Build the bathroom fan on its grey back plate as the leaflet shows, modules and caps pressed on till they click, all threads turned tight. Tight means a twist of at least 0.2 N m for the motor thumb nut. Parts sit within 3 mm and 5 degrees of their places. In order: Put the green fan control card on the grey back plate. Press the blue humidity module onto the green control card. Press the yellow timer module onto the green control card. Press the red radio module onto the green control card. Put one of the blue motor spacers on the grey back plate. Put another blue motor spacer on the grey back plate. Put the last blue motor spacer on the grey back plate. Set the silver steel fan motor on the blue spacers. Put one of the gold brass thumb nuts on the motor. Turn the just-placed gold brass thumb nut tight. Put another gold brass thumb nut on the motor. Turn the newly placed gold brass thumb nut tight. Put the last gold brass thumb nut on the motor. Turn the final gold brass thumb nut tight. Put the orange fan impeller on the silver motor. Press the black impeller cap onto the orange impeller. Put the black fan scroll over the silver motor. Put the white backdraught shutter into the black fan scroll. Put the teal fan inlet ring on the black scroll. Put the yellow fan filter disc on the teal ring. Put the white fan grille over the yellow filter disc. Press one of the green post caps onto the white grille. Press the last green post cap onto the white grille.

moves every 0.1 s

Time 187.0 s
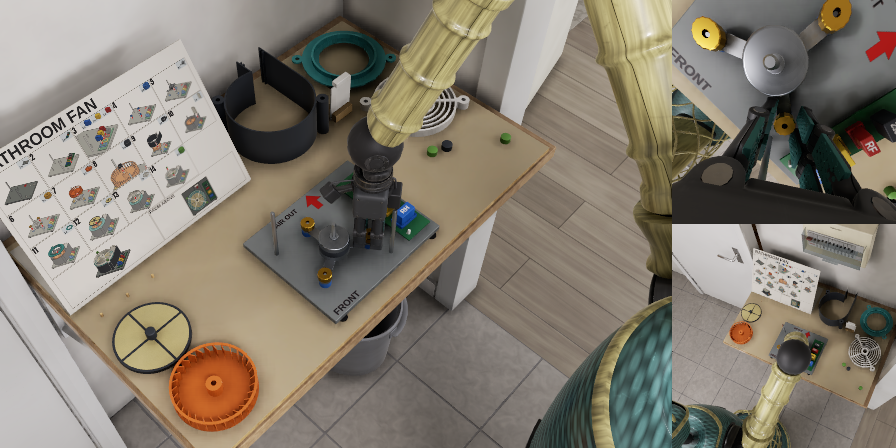C553 R514775450500600500504500600026e568609446

R500500499500470500500
R500500500500495500500
R500500499500523500500
R500500499500544500500
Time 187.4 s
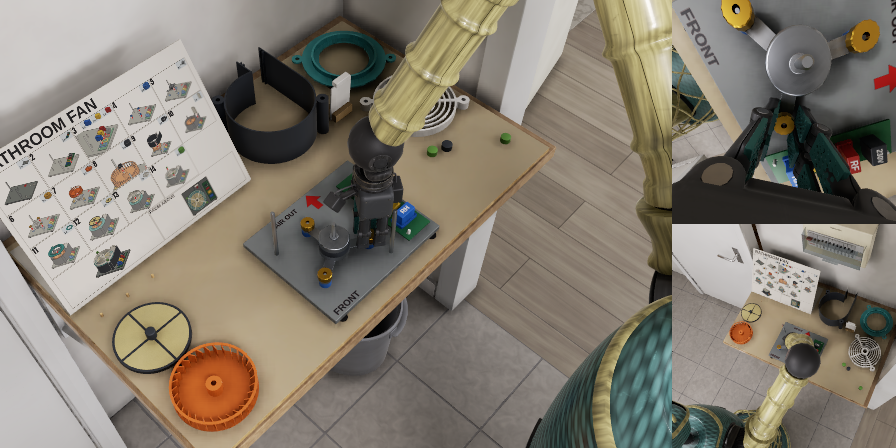C553 R514775450499600500492500600021e570610449

R500500499500553500500
R500500499500555500500
R500500499500554500500
R500500499499550500510
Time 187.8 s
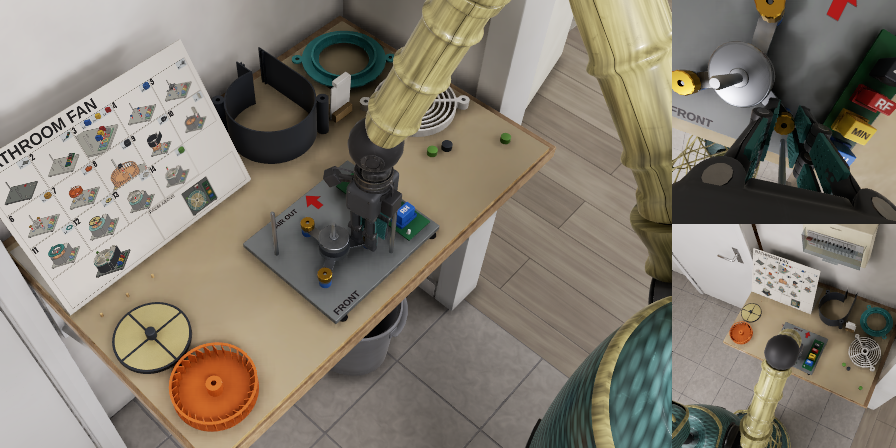C553 R514775450500600500567500575021e559606436

R500500499500531500505
R500500499500506500500
R500499500500478500500e511502514
R500500500500456500500
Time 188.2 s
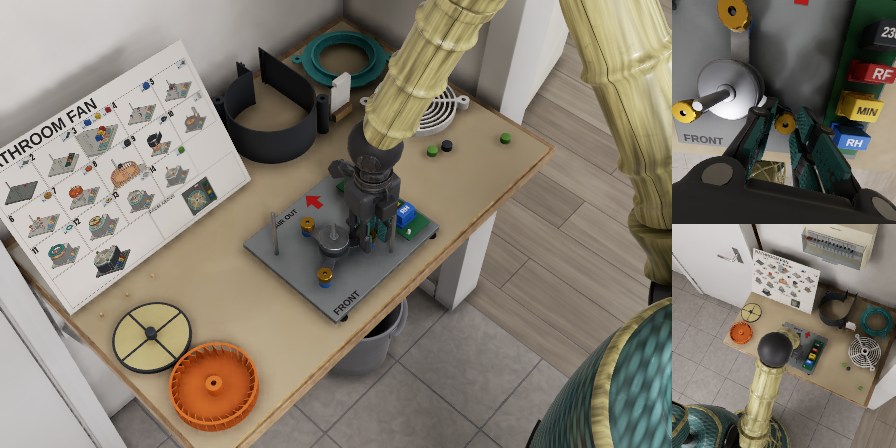C553 R514775449500600500575500566026e558606434

R500500500500447500500
R500500500500446500500
R499499499500446500500e526511532
R500500500501450500474e525512531
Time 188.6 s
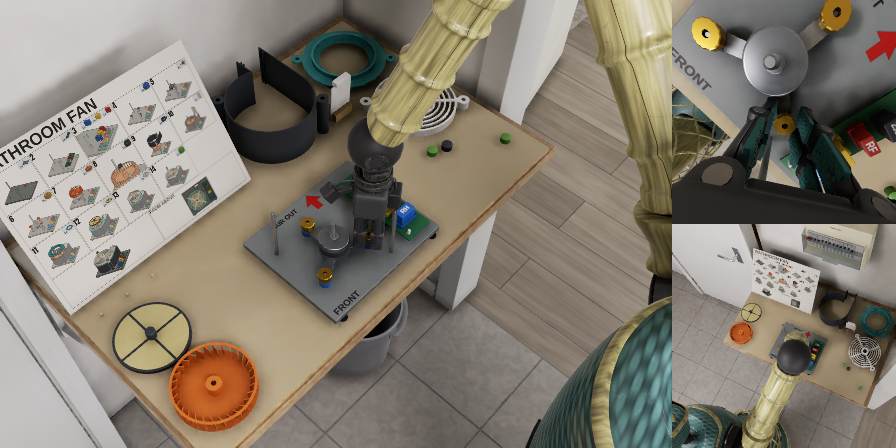C553 R514775449500600500503500600026e569610447

R501500501501470500500
R500500499500495500500
R500500499500523500500
R500500499500544500500
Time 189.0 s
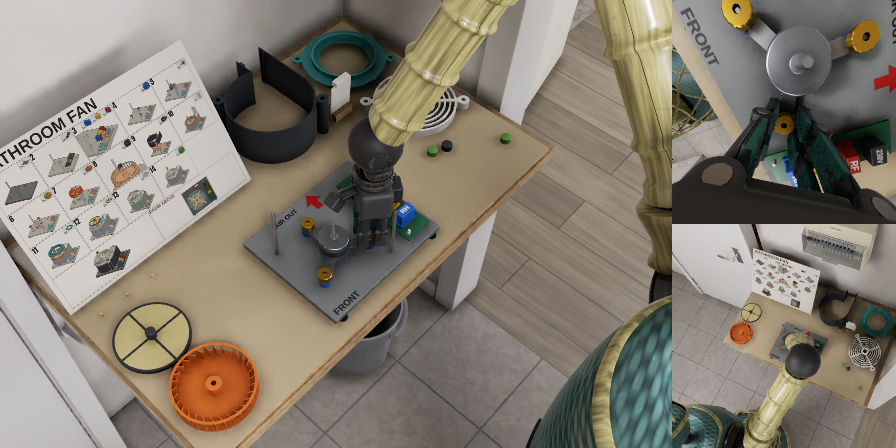C553 R514775450499600500491500600021e570610449

R500500499500553500500
R500500499500555500500
R500500499499555500500
R500500499499550500500
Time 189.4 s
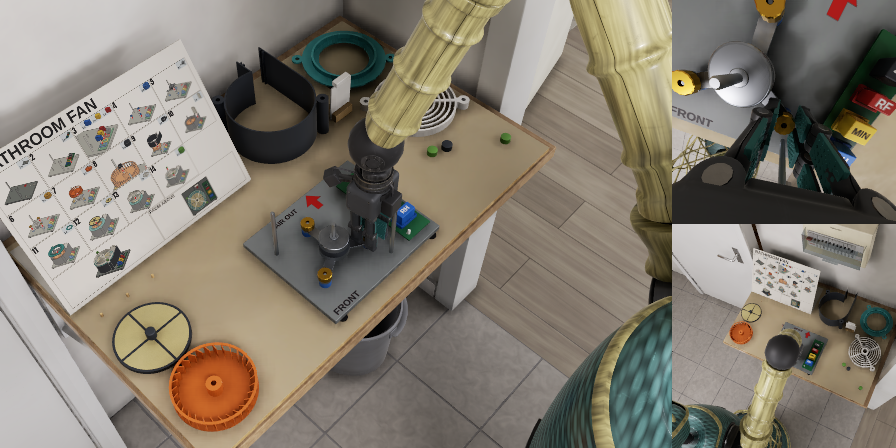C553 R514775450499600500567500574021e560606436

R500500499500531500500
R500500499500511500500
hold
hold
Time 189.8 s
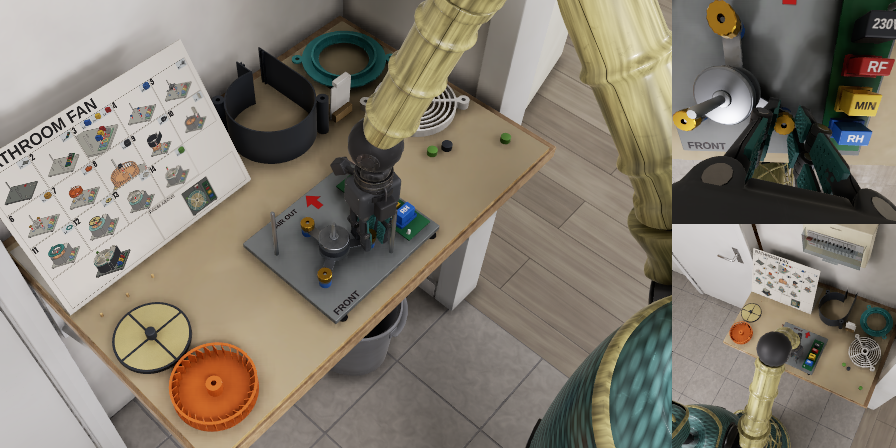C553 R514775450500600500585500553021e556606432

R500500499500499500510
R500500499500495500505
R500500499500476500500e512503515
R500500500500456500500
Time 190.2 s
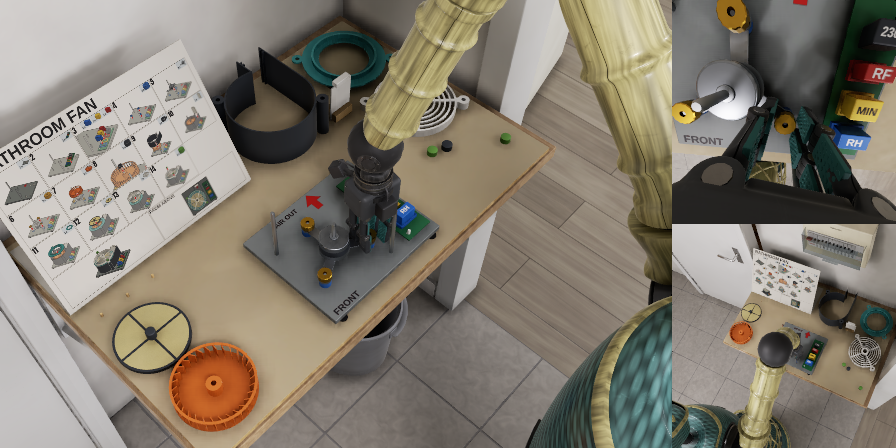C553 R514775449500600500576500565027e558606434

R500500500500447500500
R500499500500446500500
R499499499500446500500
R500500500501450500473e525512531
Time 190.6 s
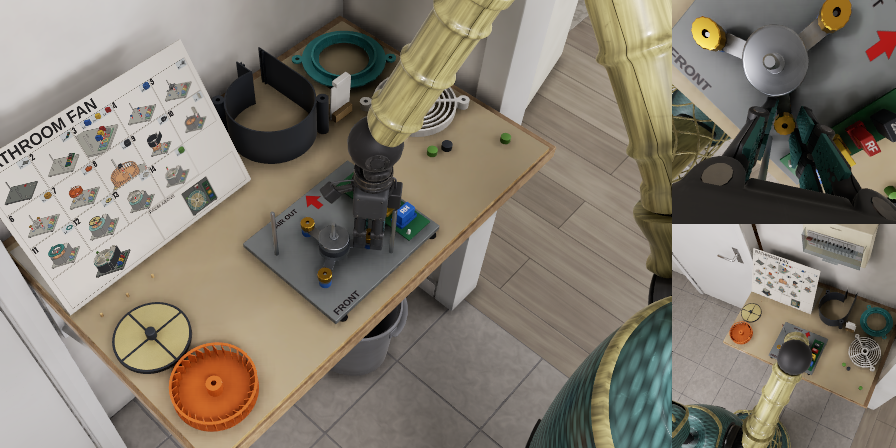C553 R514775449500600500504500600027e569610447

R500500500501470500500
R500500500500495500500
R499500499500523500500
R499500499500544500500
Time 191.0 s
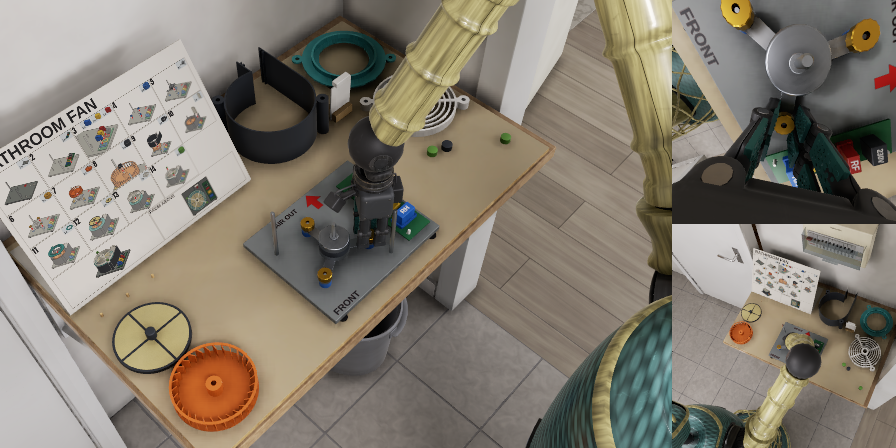C553 R514775450500600500492500600021e571611450

R499500499500553500500
R500500499500555500500
R500500499500554500500
R500499499500550500510
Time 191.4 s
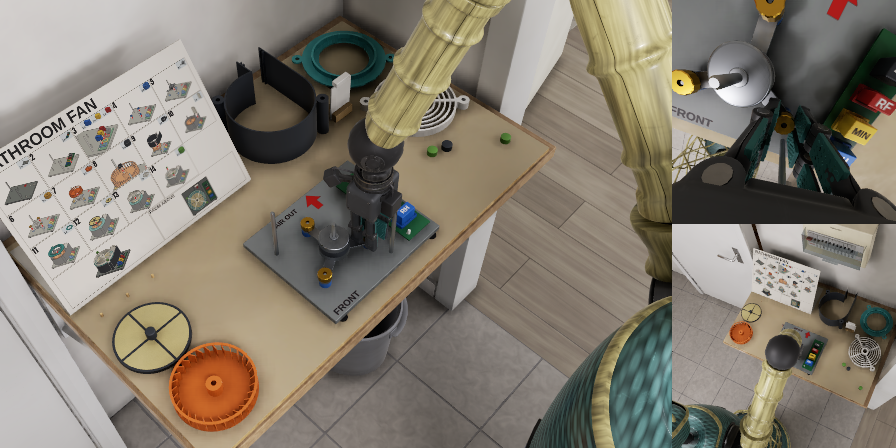C553 R514775450500600500567500575021e560606436

R500499499500531500506
R500499499500506500500
R500500500500478500500e511503515
R500500501500456500500
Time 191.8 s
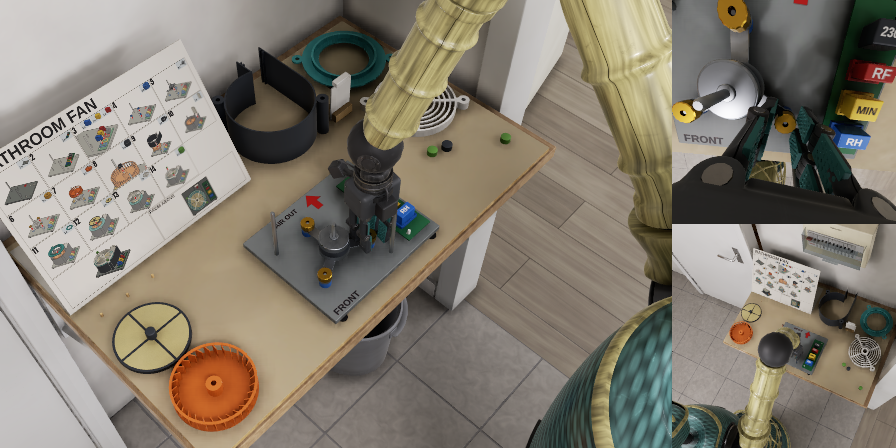C553 R514775449500600500575500566027e559606435

R500500501500447500500
R500500500500446500500
R500500499500446500500
R500500499501450500473
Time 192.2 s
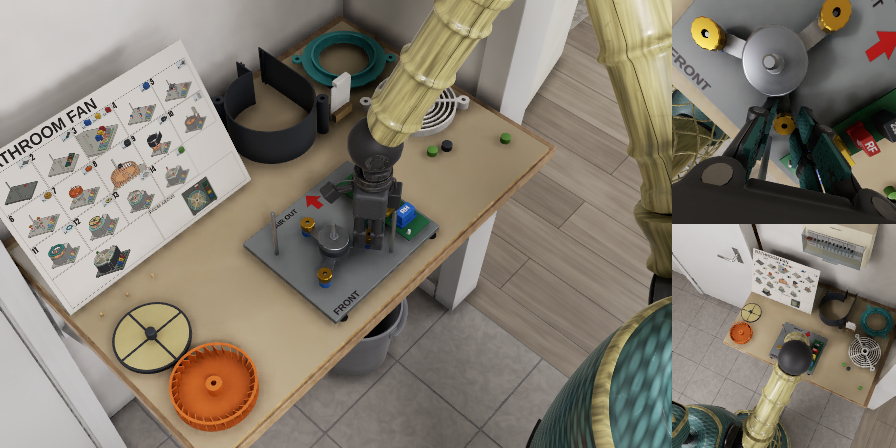C553 R514775450500600500503500600027e569610448

R500500500501470500500
R500500499500495500500e505503506
R499500499499523500500
R500499499499544500500
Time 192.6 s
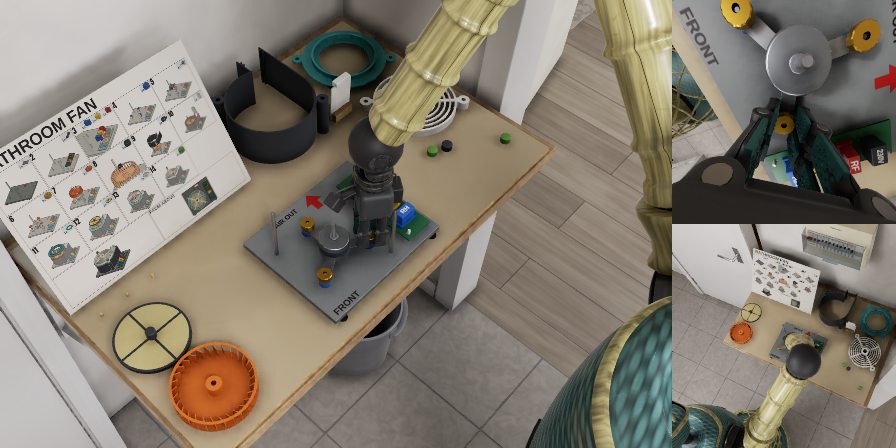C553 R514775450500600500491500600021e571611450

R499499499500553500500
R499499499500555500500
R499499499500554500500
R500499499500550500510e482495476
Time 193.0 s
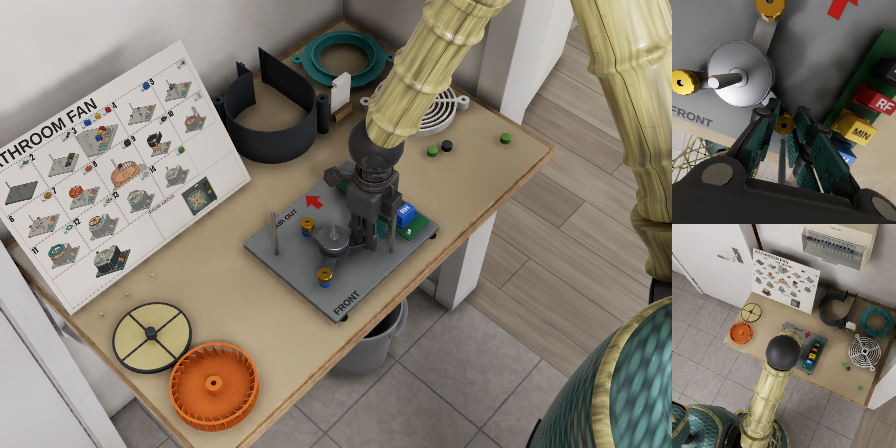C553 R514775450500600500567500575021e560607436

R500499499500531500506
R500499499500506500500
R500500500500478500500
R500500500500456500500
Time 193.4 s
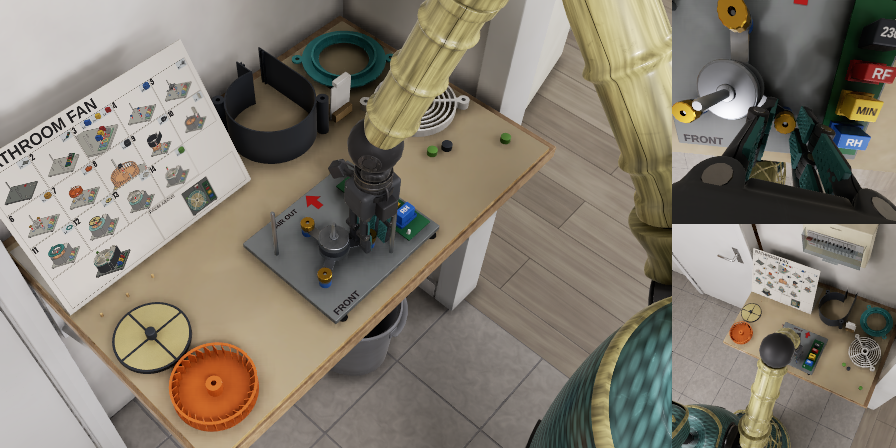C553 R514775449500600500575500566027e559606435

R500500500500447500500
R501500500501446500500
R500500500501446500500e525511532
R500500500500450500473
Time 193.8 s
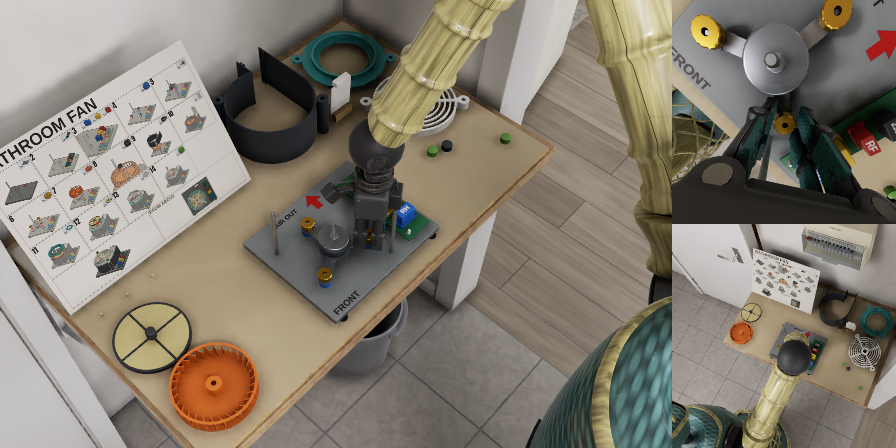C553 R514775449499600500503500600027e569610448

R500500501500470500500
R500500500500495500500
R499500499500523500500
R499500499500545500500
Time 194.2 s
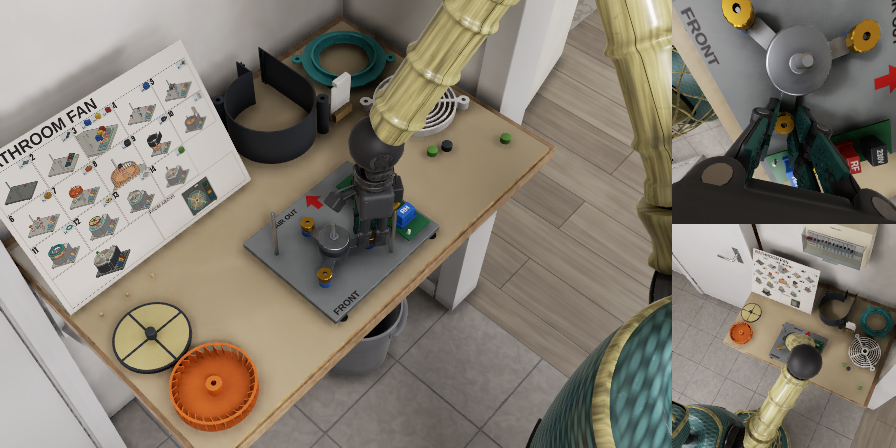C553 R514775450499600500491500600021e571611450

R499500499500553500500
R499500499500555500500
R500500499500555500500
R500500499500550500510e482495477
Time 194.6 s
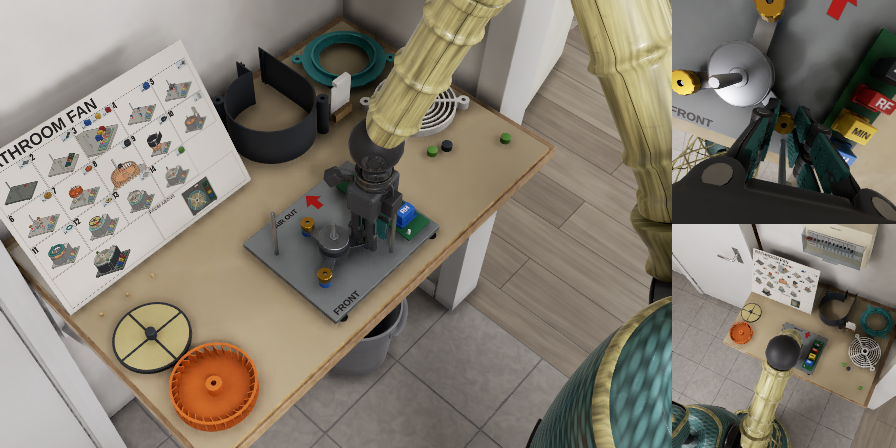C553 R514775450499600500567500574021e560606436

R500499499500530500506
R500499499500506500500
R500500500500478500500
R500500500500456500500
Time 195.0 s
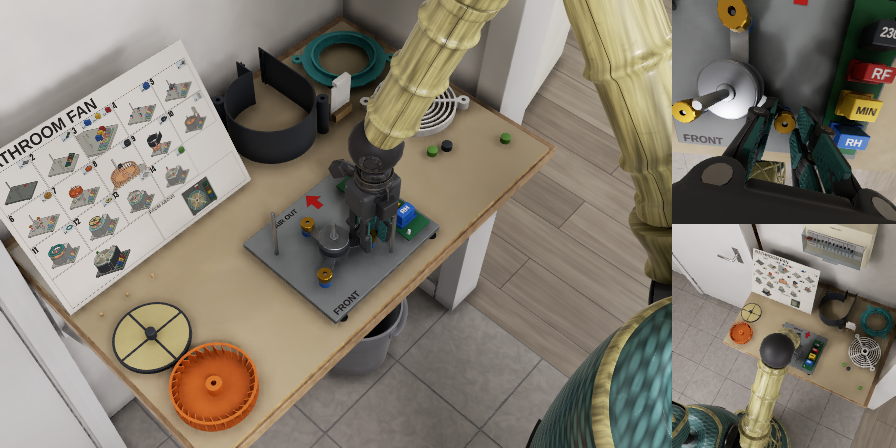C553 R514775449500600500575500566027e559606435

R500500500500448500500
R500500500500447499500
R500500500501446500500
R500500500501450500473e525513531
